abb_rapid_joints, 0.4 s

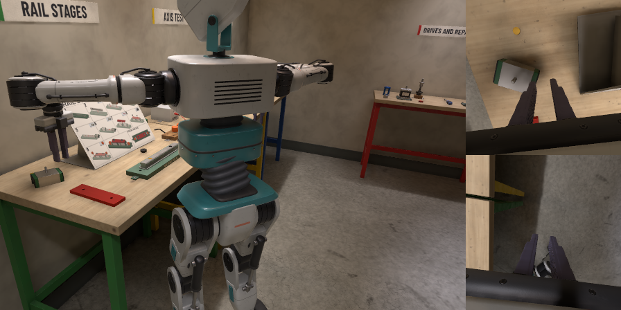R joints 100 78 -103 107 91 -86 -101, 405 -414 122, 0 0 -100, -77 -64 0, 22. L joints 88 83 -98 97 89 -81 -127, 398 490 82, -1 -1 -100, 62 -78 0, 28. Torso joints 389. Base. Camera -895 511 588, 79 -48 -38, -50 -86 5
T_ROB_R: MoveAbsJ [99.8,77.9,-103.5,106.9,90.9,-85.7,-100.9], vmax, fine, tool0;
T_ROB_R: g_MoveTo 22.5;
T_ROB_L: MoveAbsJ [88.4,82.7,-97.7,97.1,89.0,-81.2,-126.9], vmax, fine, tool0;
T_ROB_L: g_MoveTo 28.0;
Set_torso [389.3];
Set_base [0.0,0.0,0.0];

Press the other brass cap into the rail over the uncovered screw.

T_ROB_R: MoveAbsJ [98.2,78.0,-102.0,106.9,90.5,-85.8,-100.8], vmax, fine, tool0;
T_ROB_L: MoveAbsJ [88.0,73.9,-101.3,70.4,93.9,-77.6,-145.4], vmax, fine, tool0;
Set_torso [391.1];
